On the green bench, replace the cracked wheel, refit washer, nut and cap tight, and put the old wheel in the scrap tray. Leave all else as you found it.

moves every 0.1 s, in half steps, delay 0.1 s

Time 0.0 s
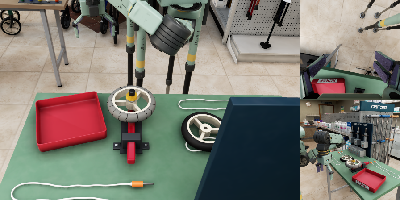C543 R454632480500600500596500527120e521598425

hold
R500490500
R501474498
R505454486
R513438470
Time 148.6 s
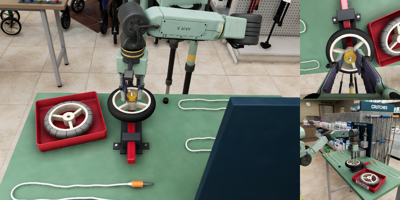C543 R493638404500600500400500508033e577594433

hold
hold
R499500502500518500500
R499500502500548500500
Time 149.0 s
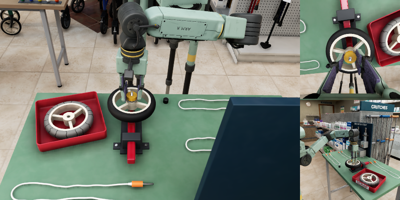C543 R493638404500600500401500514033e577595433

R499500502500568500500
R499500502500574500500
R499500502500576500500
R500500500500480500500
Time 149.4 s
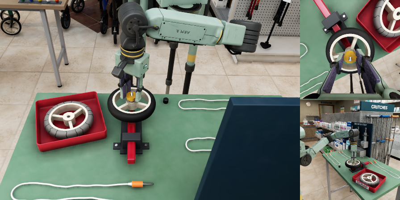C543 R493638404500600500421500561033e577600430

hold
hold
hold
hold
R500500500500522500500
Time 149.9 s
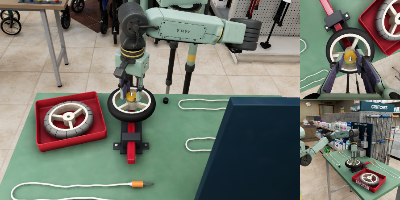C543 R493638404500600500410500543033e577598431

R500500500500544500500
R500500500500542500500
R500500500500530500500
R500500500500524500500
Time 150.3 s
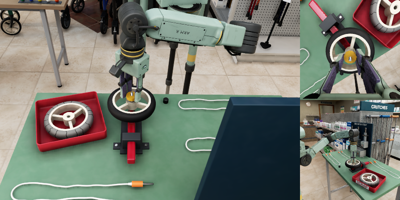C543 R493638404500600500422500563033e577600430

R500500500500522500500
hold
R500500500500506500500
hold
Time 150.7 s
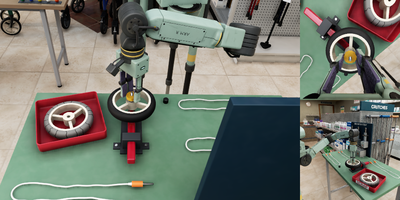C543 R493638404500600500430500571033e576601430

hold
R500500500500502500512
hold
hold
hold
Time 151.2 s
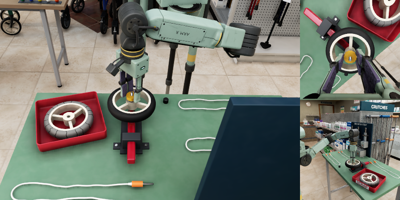C543 R493638404500600500430500572039e576601429

hold
hold
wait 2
R500484500
R500466500
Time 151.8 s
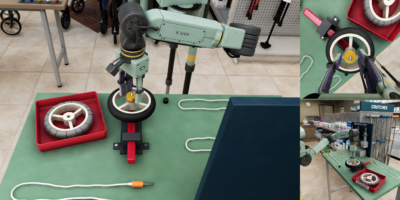C543 R493638404500600500430500572045e576601430

R505452504500496500500
R513446510500490500492
R534456525500476500500
R556470542500464500500e552482537
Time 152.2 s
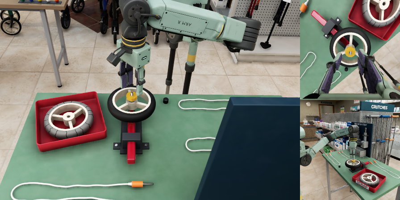C543 R495627405500600500427500568043e578595433

R577488558500458500500e575492549
R585504564501458498500
R586528562503456500500
R576550555503456500500
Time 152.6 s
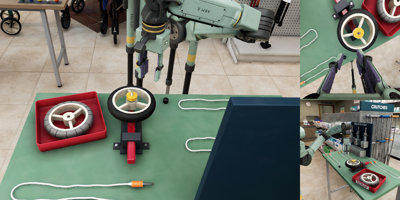C543 R511626417500600499409500543037e595594445

R559576545503456500500
R540590530501456498500
R522588517500456500500
R510580507500458500500e519516514
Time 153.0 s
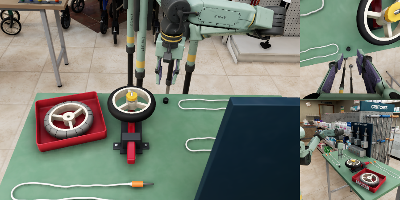C543 R523643426500600500400500510037e608599456

R503558502500458500500
R500542500500458500500
R500526500500468500500
R500518500500480500500e500512493
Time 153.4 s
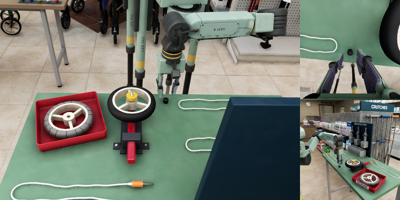C543 R523655426500600500402500479037e608598457

R500508500500490500500e504520491
hold
hold
R500500500500500500500
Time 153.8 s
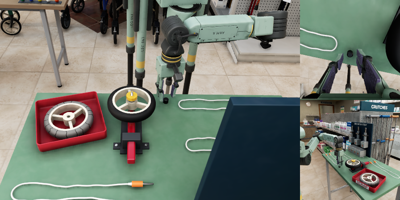C543 R523656426500600500404500473037e609601456

R500502500
R500510500
R500518500
R500520500
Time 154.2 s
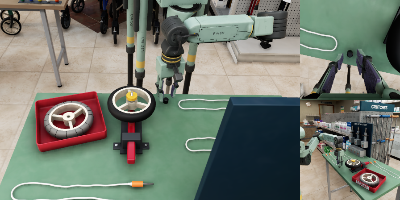C543 R523657426500600500404500472037e609602456

R500518500
R500514500
R500510500
R500506500
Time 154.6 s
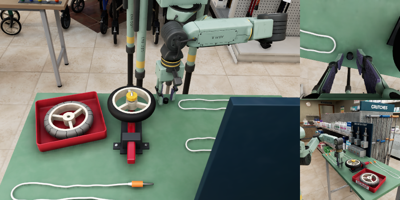C543 R523661426500600500404500473037e609603455

hold
hold
R500500500500500500463
hold
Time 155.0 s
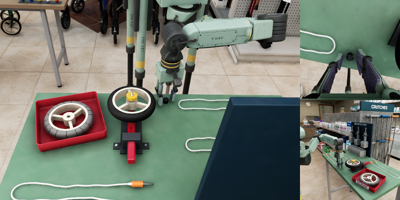C543 R523662426500600500404500473036e609603455

hold
hold
hold
hold
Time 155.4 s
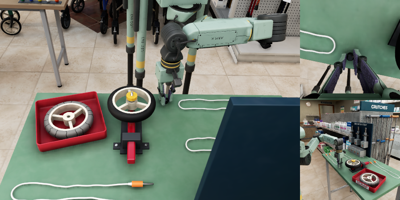C543 R523662426500600500404500473017e609603455

hold
hold
hold
hold
